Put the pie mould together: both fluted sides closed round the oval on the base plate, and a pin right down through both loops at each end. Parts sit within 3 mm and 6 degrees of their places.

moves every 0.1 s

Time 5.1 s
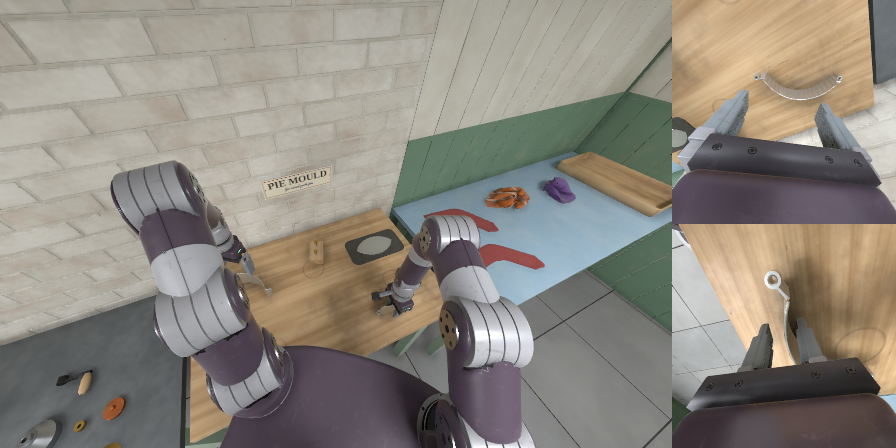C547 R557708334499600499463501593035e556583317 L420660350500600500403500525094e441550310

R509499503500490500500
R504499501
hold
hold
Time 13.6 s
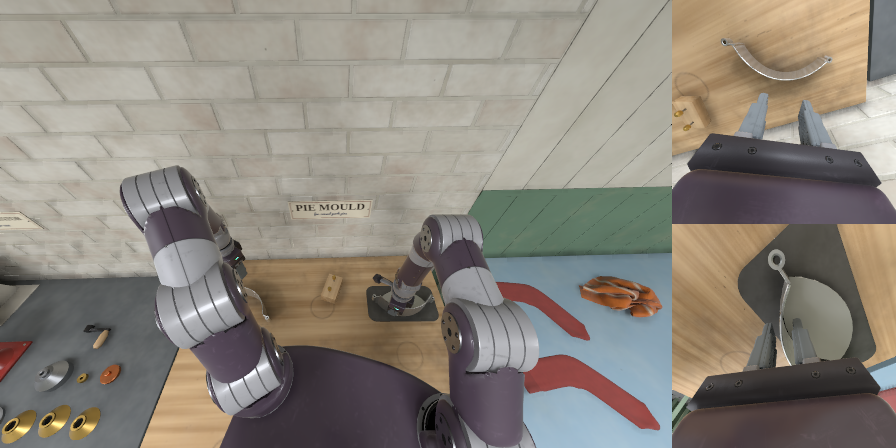C547 R555705334500600502542498591026e554580315 L417669351500600500417500555044e437556315

R500472499 L490531501501546500500
R506466497500503500500 L490531501501546500500
R519462492500508500500 L490531501501545501500
R533464487500513500500 L491530501501540501500
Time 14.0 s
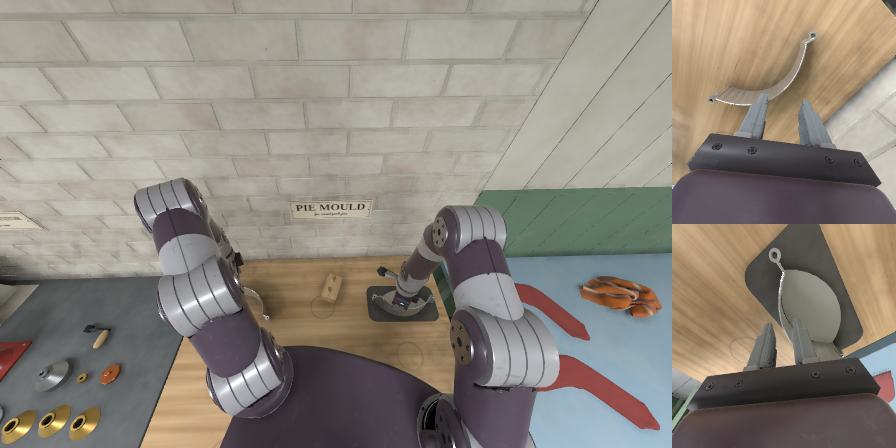C547 R559692332500600503547498588026e557568308 L413683352500600500469501595044e431567322

R545471483499517501500 L492526501501531501500
R552478480499519501500 L494519501500520500500
R554481479498521500500 L498509500500509500500
R554481479498522499500 L500501499501503501500
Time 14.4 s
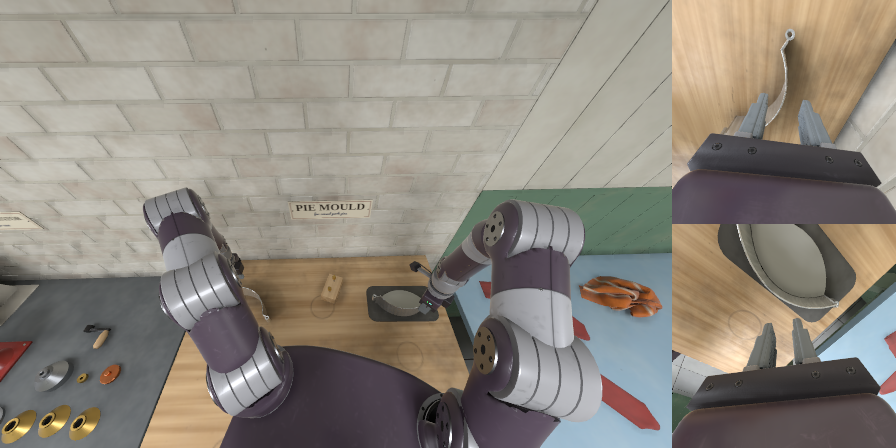C547 R578681325499600502569499573026e571559299 L410692353501600499501501600044e427574325

R554481479499521499500
R553481479499519500500
R551481480498517500500
R546484482498514499500
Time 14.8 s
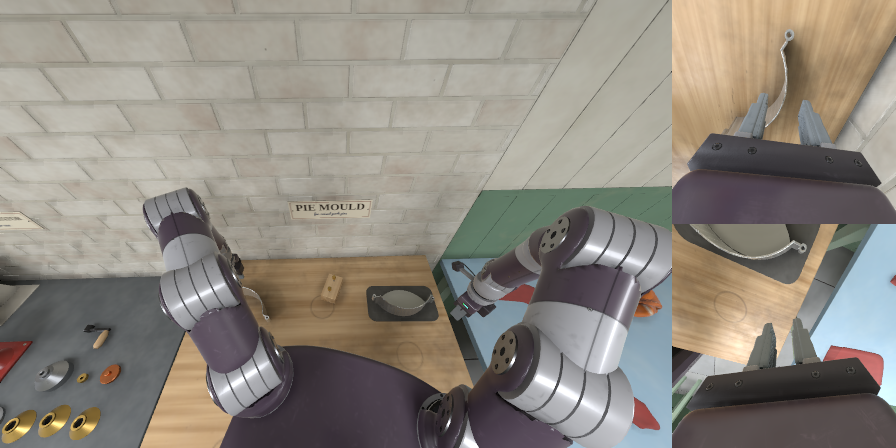C547 R600673316498600501586501551026e582554289 L410692353500600500502500600044e427574325

R535488486499510499500
R523492491500505499500
R511496495
R504498498499501499500
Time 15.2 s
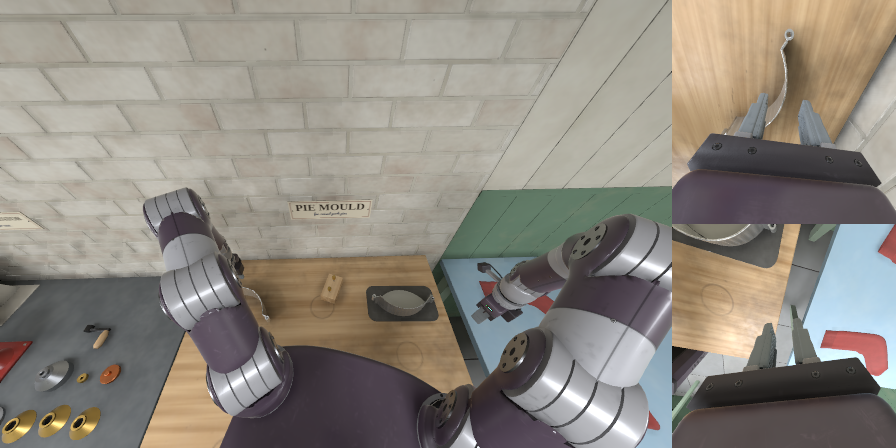C547 R610669312499600501590500543026e586553284 L410692353500600500502500600044e427574325

R501499499
R500500499500500500500
hold
hold
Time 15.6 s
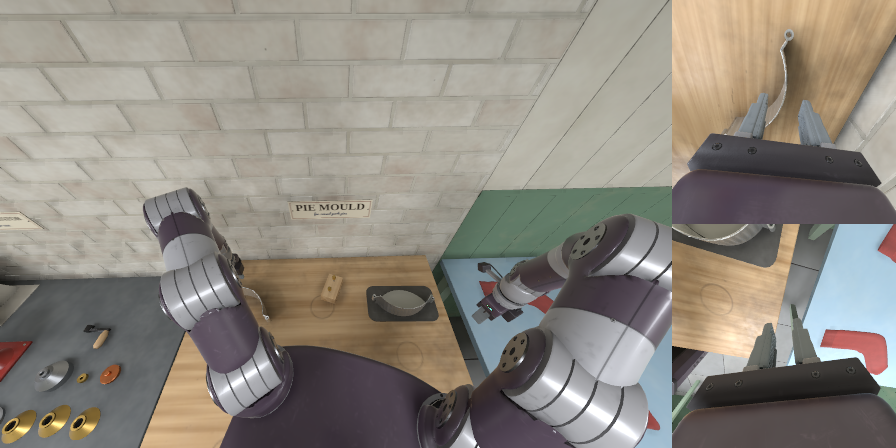C547 R611669312499600501591500542026e586553284 L410692353500600500502500600044e427574325

hold
hold
R500499499 L500499498
hold
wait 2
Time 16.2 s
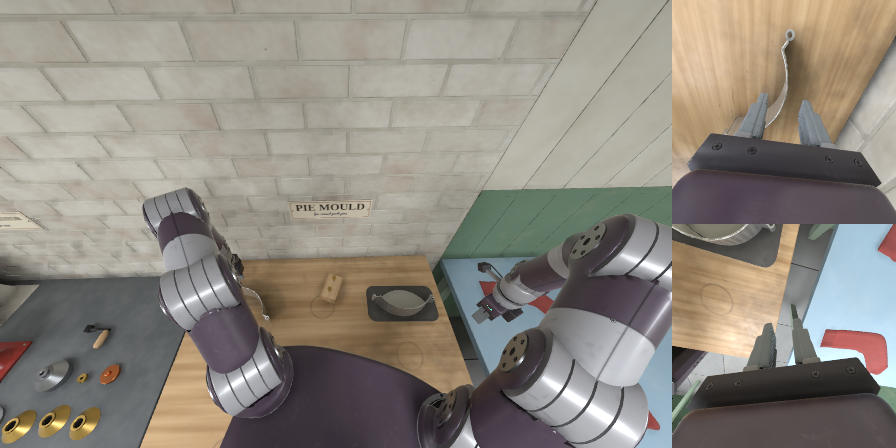C547 R611669312499600501591500542026e586553284 L410692353500600500502500600044e427573325

L499508500500500500488
L498518500
L497525500
L497526500
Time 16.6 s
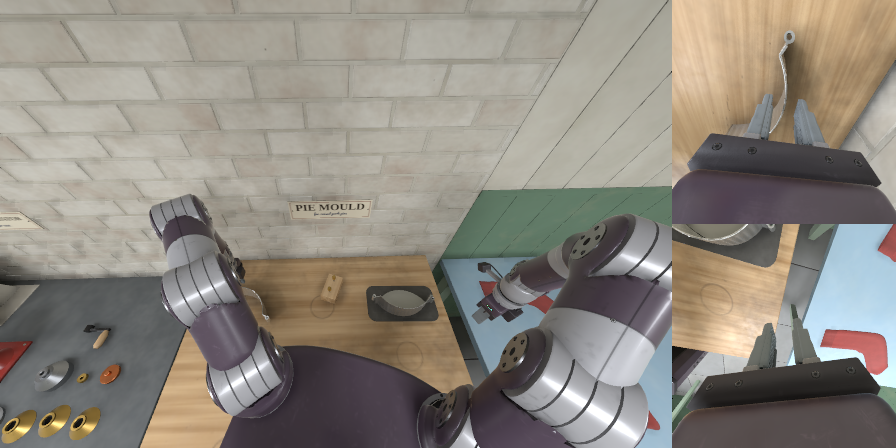C547 R611669312499600501591500542026e586553284 L409700354500600500502500600032e425579327

L498522499
L499516499
L500508499
hold
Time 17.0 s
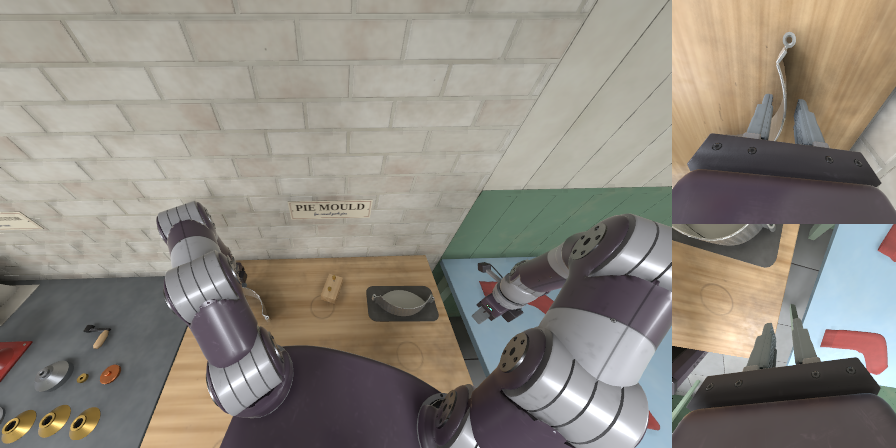C547 R611669312499600501591500542026e586553284 L408706353500600500502500600032e424586329

hold
L500499499500500500468
hold
hold
hold
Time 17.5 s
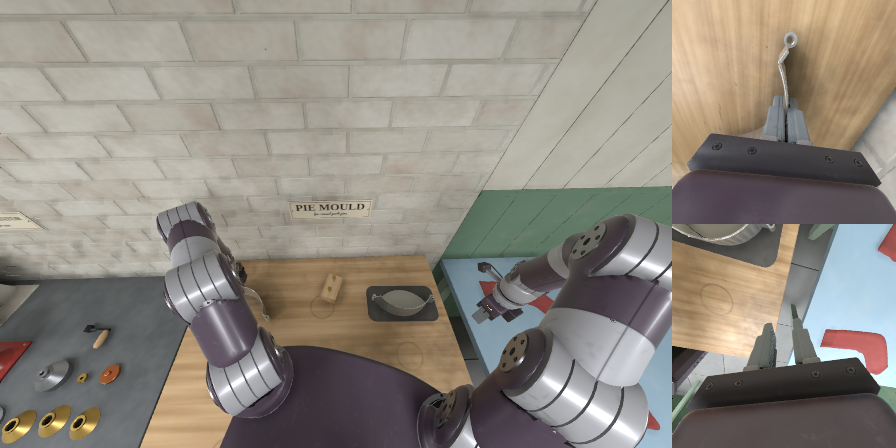C547 R611669312499600501591500542026e586553284 L408706354500600500502500600007e424586329

hold
hold
R500495499 L501493499
R501491499499500499500 L503484499
R501492498 L516473500500499500500
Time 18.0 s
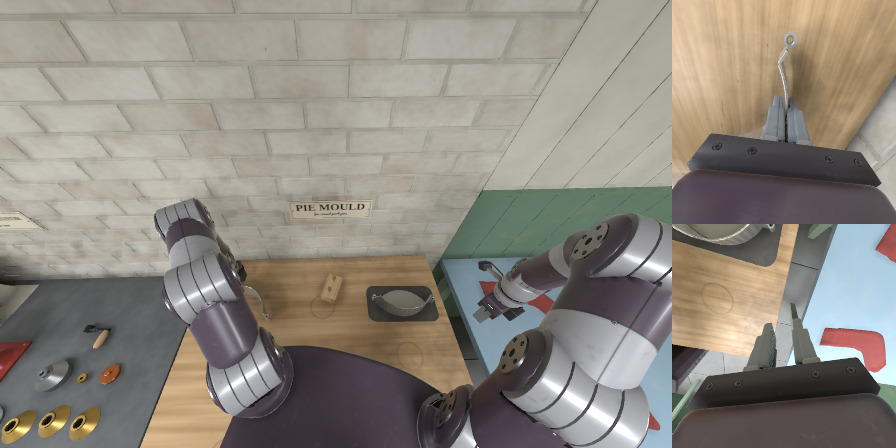C547 R611667312500600500591500542026e586552283 L409702353499600500501500600007e425583328

R501497498500500500500 L533466501500497499500
L547465502500496499500
L556467502499496499500
L559469502499495499500
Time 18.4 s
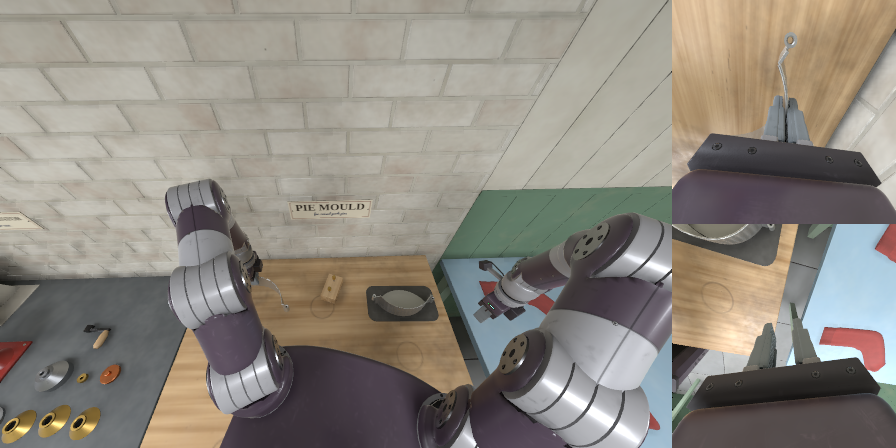C547 R611667312500600500591500542026e585551283 L429688355499600500495500600007e438570327

R500499499 L560472502499495499500
L562479502500494499500
L564486503500494499500
L565493503500494499500
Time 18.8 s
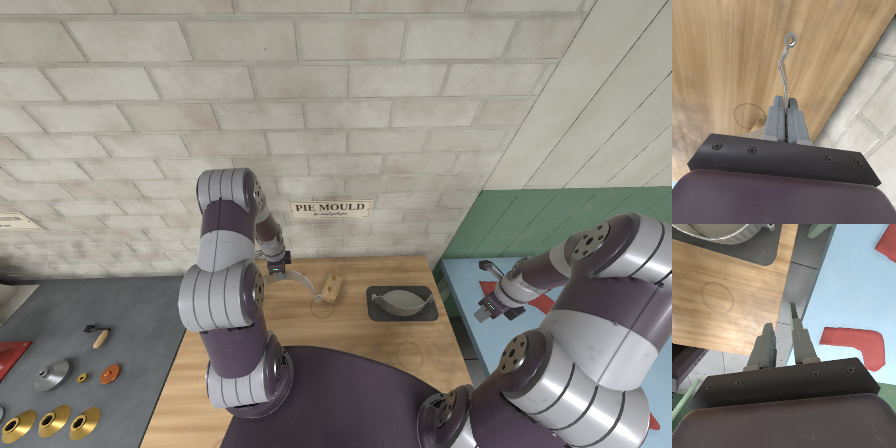C547 R611667312500600500591500542026e585551283 L456680356499600500486499599007e456561325

L566497503500493499500
L566499503500493498500
L566499503499493498500
R499499499 L566499503500493498500
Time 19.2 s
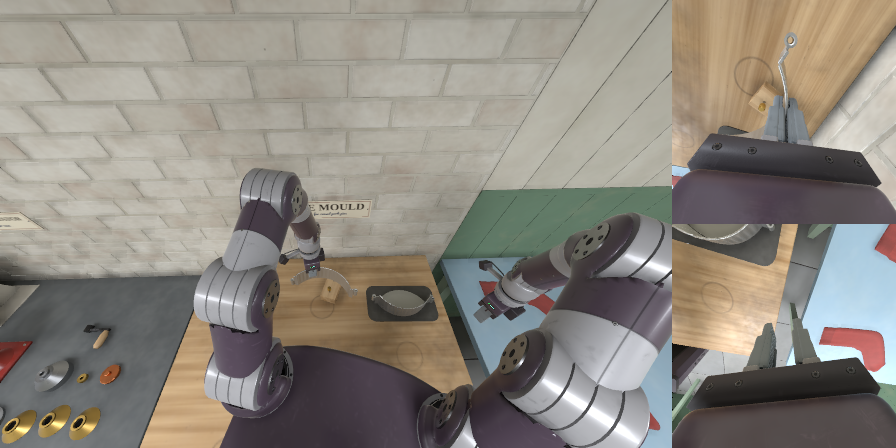C547 R610667312500600500591500542026e585551283 L484680357499600500476500597007e474562325

L566499503500493499500
L566500503500494499500
L566501503500494498500
L564508503500494498500
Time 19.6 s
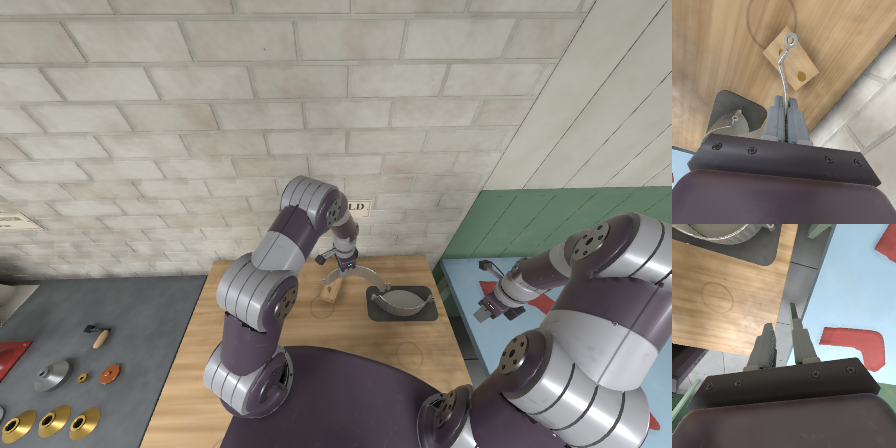C547 R610667312500600500591500542026e584551283 L511681358499600500467500594007e490566324

L563516503500494498500
L561524503500494499500
L558529503501494499500
L556531503501495498500
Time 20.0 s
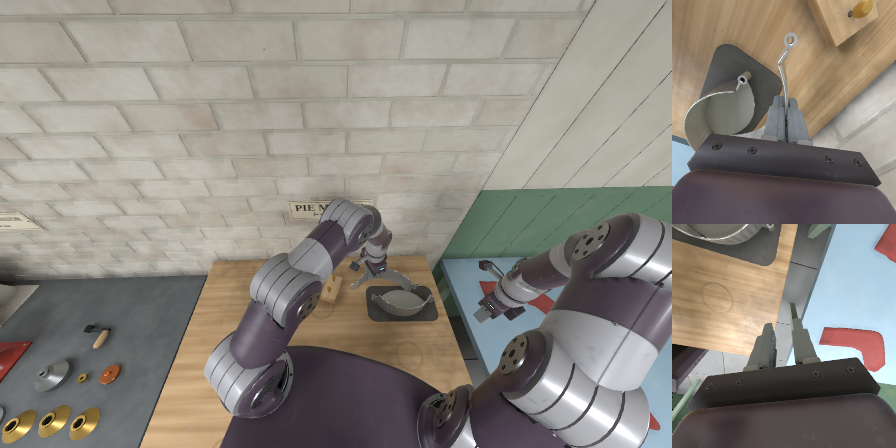C547 R610667312500600500591500542026e584551283 L537692359498600500458500591007e506580325

L552530503501496498500
L541524501
L529516500501499498500
L515507500
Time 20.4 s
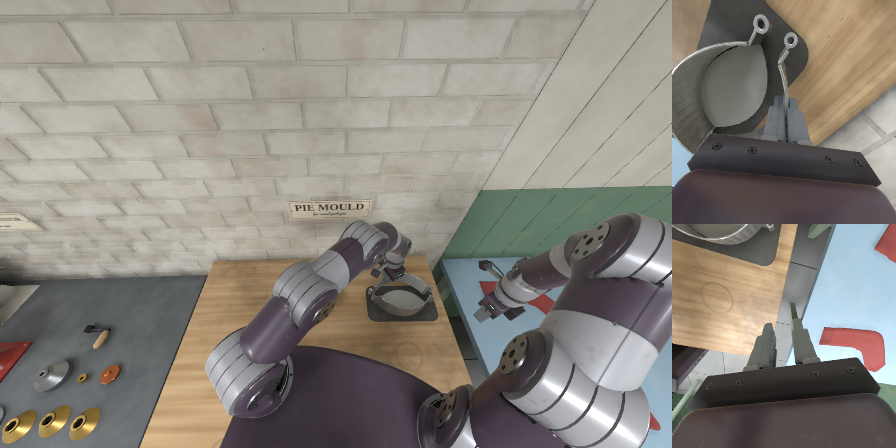C547 R610667312500600500591500542026e584551283 L553701360499600500455500590007e515596324

hold
L500499500
hold
hold
hold
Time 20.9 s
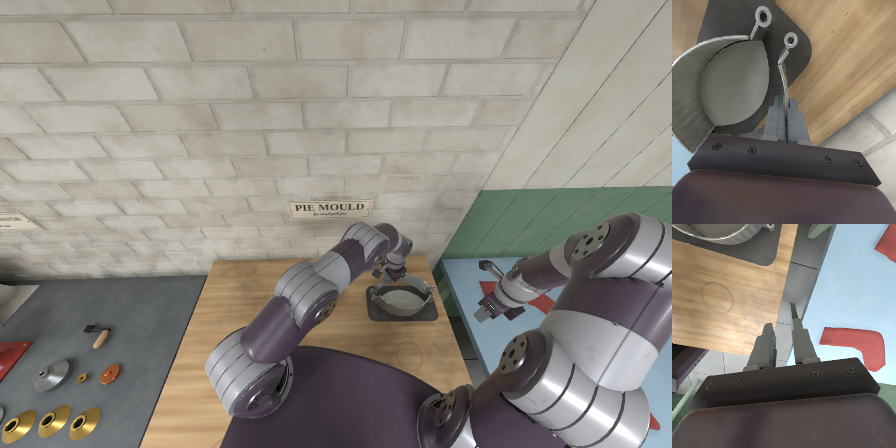C547 R610667312500600500591500542026e584551283 L553701360500600500455500590007e516598324

R498499499
R497499499 L498498500
hold
hold
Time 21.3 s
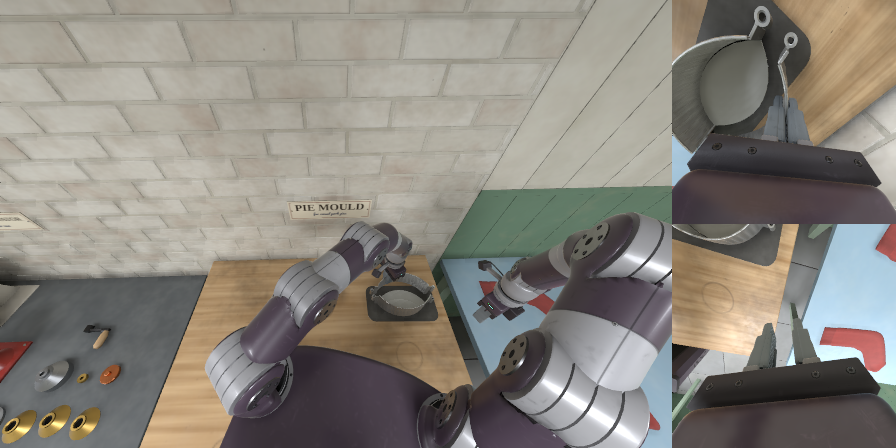C547 R610667312500600500591500542026e584551283 L553701360500600500456500590007e516597324

hold
L499500499
L500504495500499498500
L501508491500499496500
L500508491
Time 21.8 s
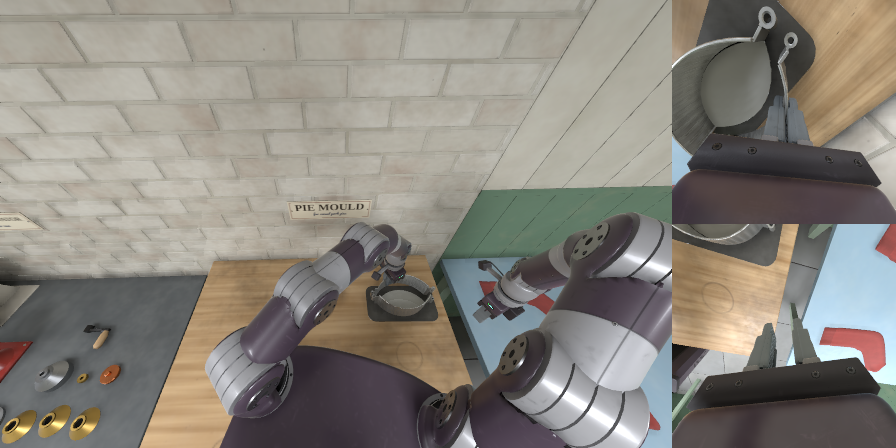C547 R610667312500600500591500542026e584551283 L553703359502600500455501589007e516598324

L499506494
L499503496
L499502497
L499501497
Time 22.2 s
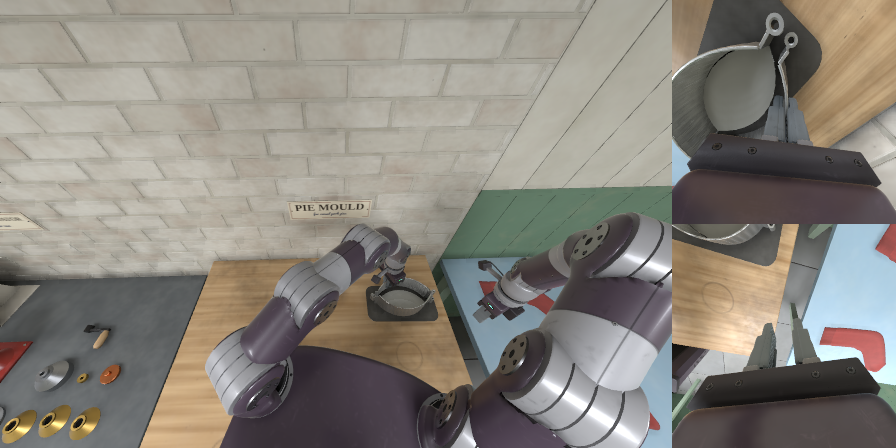C547 R610667312500600500591500542026e584551283 L554705357502600500455501589007e517599324

L499501495
L499500494
L499500492
L499500492
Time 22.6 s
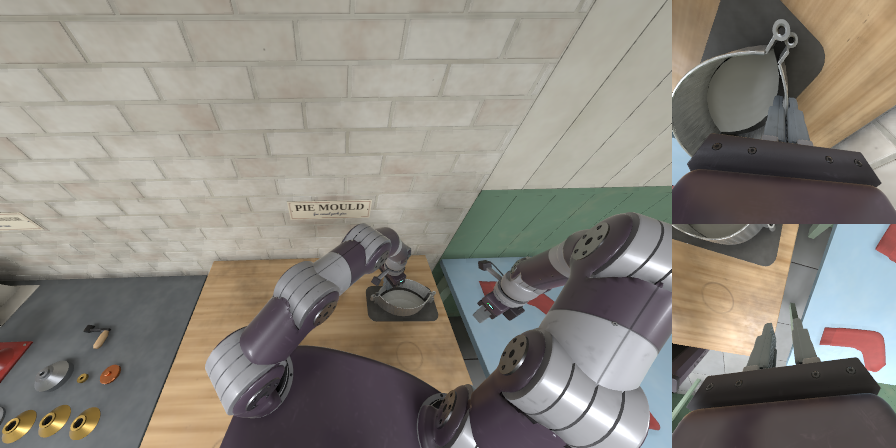C547 R610667312500600500591500542026e584551283 L554705355502600500455501589007e517597323

L499500492
L499500494
L499500496500500500500
hold
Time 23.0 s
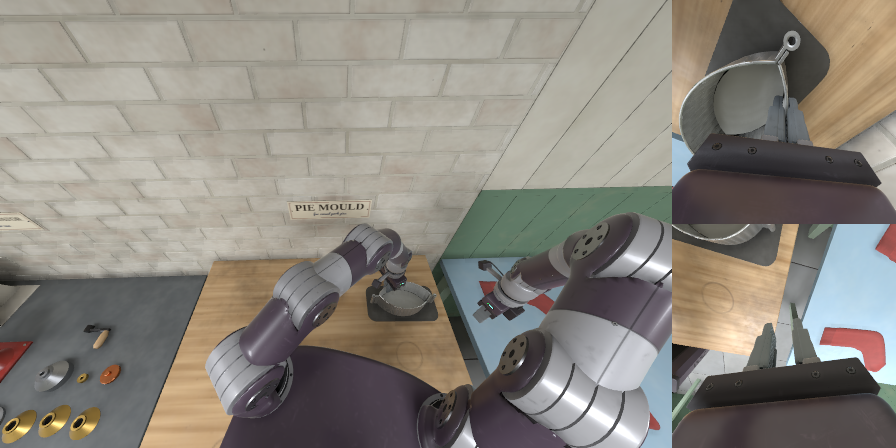C547 R610667312500600500591500542026e584551283 L553705353502600500455501589007e517597322

hold
L499500499500500499519
hold
hold
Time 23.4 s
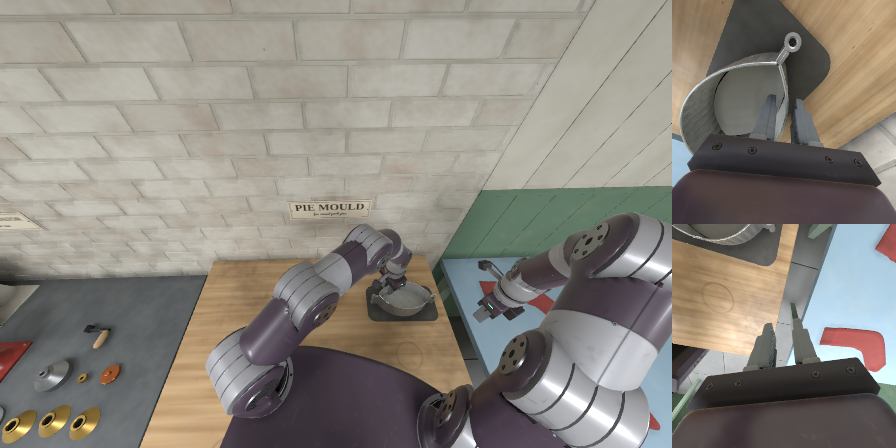C547 R610667312500600500591500542026e584551283 L554705353502600500455501589026e517597322

hold
L499498500500500500500
L499492499
R497499500500500500514 L499484499
R485501503500498500500 L499474500
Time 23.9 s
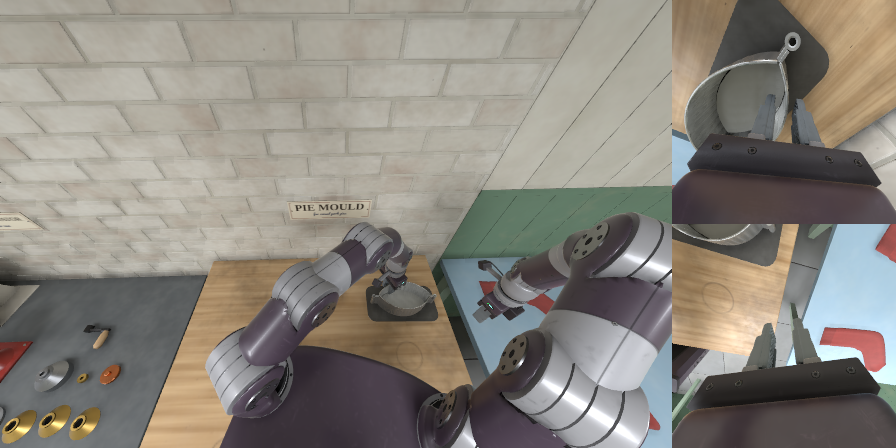C547 R610667312500600500591500542039e584551283 L554702353502600500455501589026e517594321

R471504508500496500500 L496467500500499500500
R456507513501494500500 L480463501500495500500
R445509516501491500500 L461465502500490500500
R439510518500489500500 L446474503499486501500
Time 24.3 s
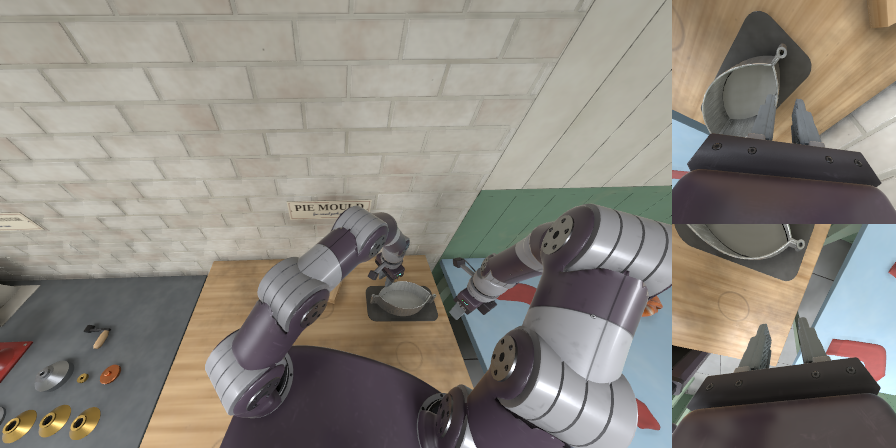C547 R593670318500600500587500550040e575551289 L546688354503600501448501586026e510580320

R438510518500487500500 L437483504499485501500
R439511518501486501500 L434488505500483501500
R439511518501485501500 L434489504500482501500
R439511519501484501500 L434489504499481501500
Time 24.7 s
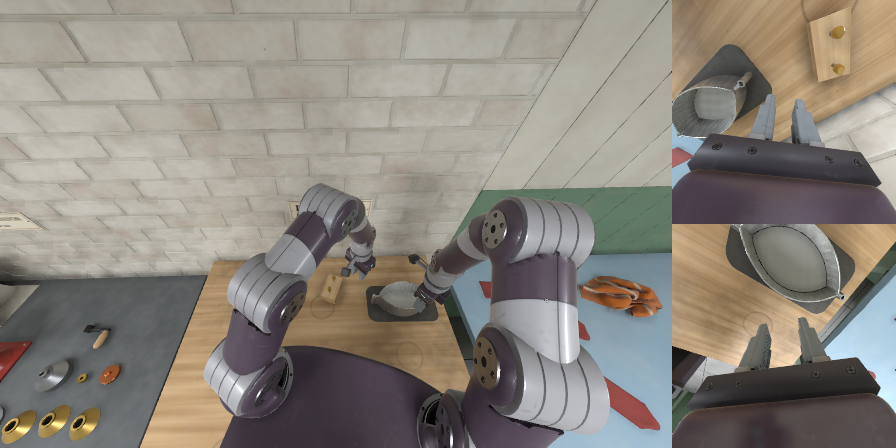C547 R568675326501600500575499566040e561555297 L519682356503600501429501571026e495568322

R438511519500484501500 L433489504499480501500
R438511518500484501500 L433489504499479502500
R439511518501484501500 L434489504500479502500
R439511519501484502500 L434489503500479502500
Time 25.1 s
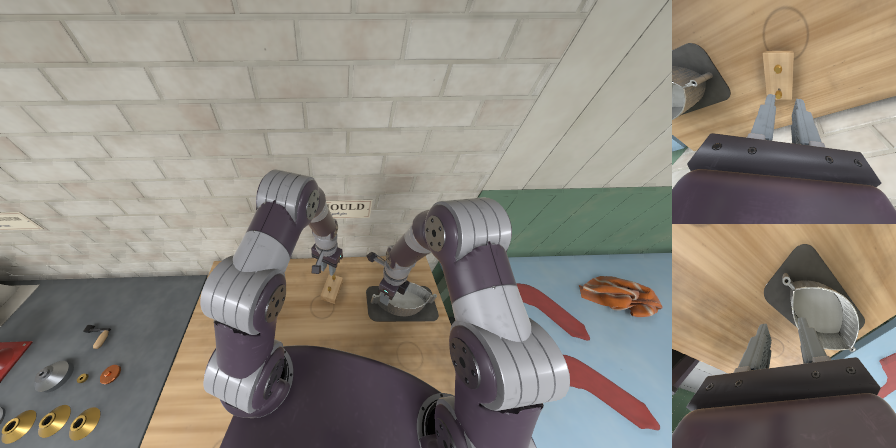C547 R542680335502600500557499582040e545561303 L492678359502600501411502547026e479562323

R439511519501485502500 L434489503499479502500
R439511519500486501500 L435489504499480501500
R439511519500487501500 L435489504499481501500
R440510519501488501500 L434489504500482502500
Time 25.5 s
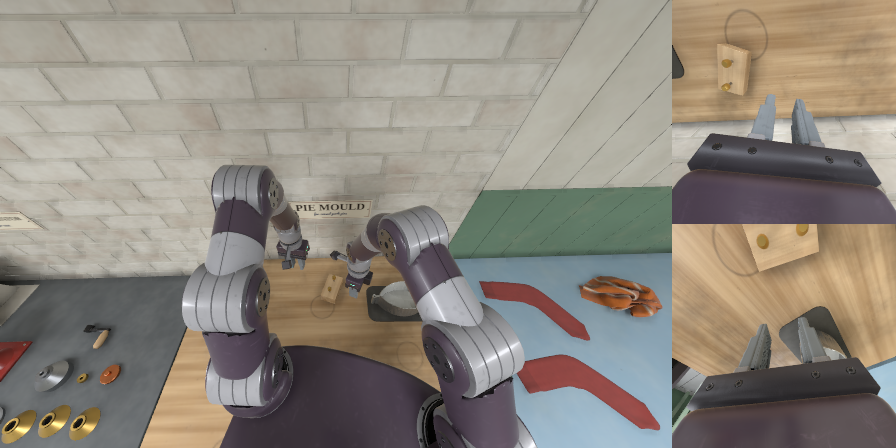C547 R517685344502600499539500592040e530570307 L464673361502600500402502519026e463558322

R444510518501490502500 L434488504500483502500
R456508513501493502500 L436488504500485502500
R470505508501495501500 L440489503499487502500
R485502504 L452492502499491501500
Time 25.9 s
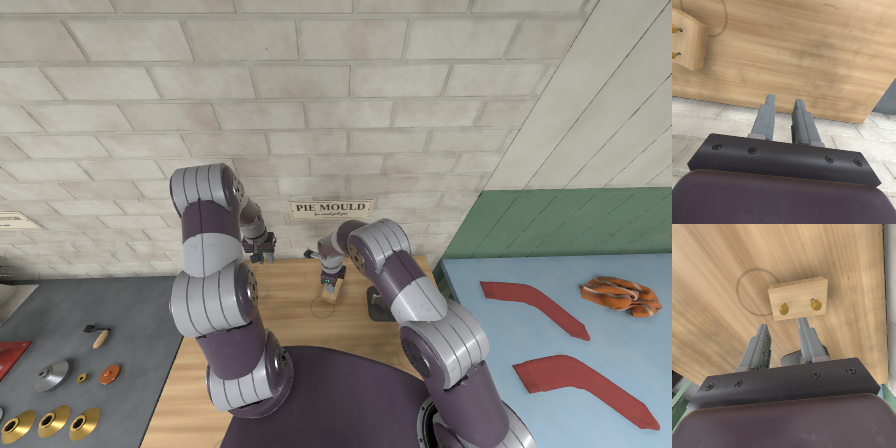C547 R498689350501600500528499596040e520579309 L438669363501600500400501497026e449558321

L467494501500494501500
L483496500
R501499499500500501500
hold
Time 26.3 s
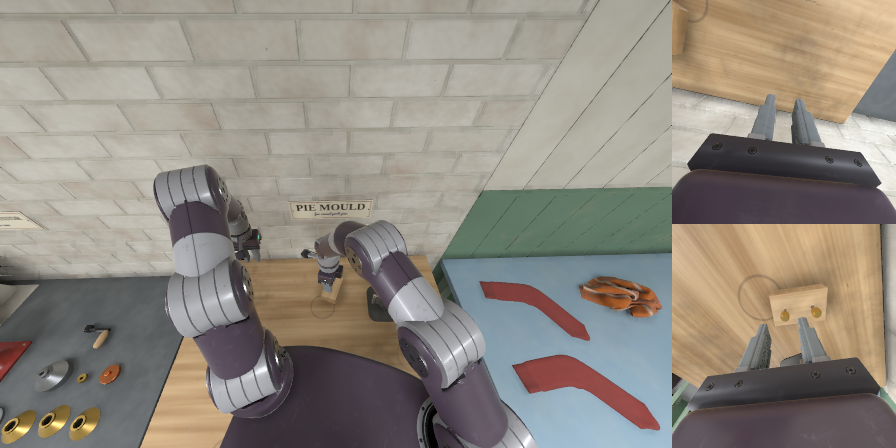C547 R496689351500600500528499596040e519580309 L428667364501600500400501492026e444558321

hold
hold
hold
R502499499
L502499499
